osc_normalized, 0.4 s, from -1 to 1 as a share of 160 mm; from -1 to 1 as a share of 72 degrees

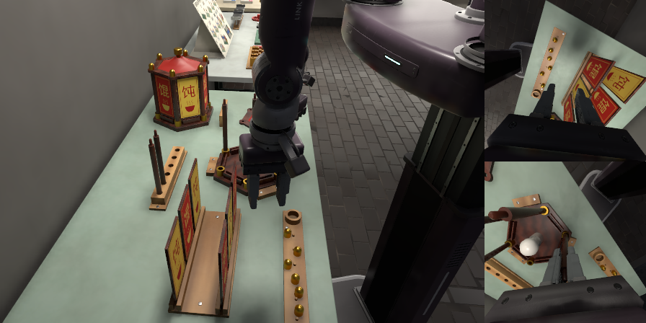R 255 -159 157, 1 0 -100, -70 72 -1, 13. L 375 140 230, 1 0 -100, 100 -4 1, 40. Base. Camera 510 582 646, -16 -79 -59, -98 19 1

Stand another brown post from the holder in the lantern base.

[0.000, 0.001, -0.005, 0.000, 0.000, 0.000, 0.41, 0.000, 0.000, 0.000, 0.000, 0.000, 0.000, 0.15, 0.000, 0.000, 0.000]
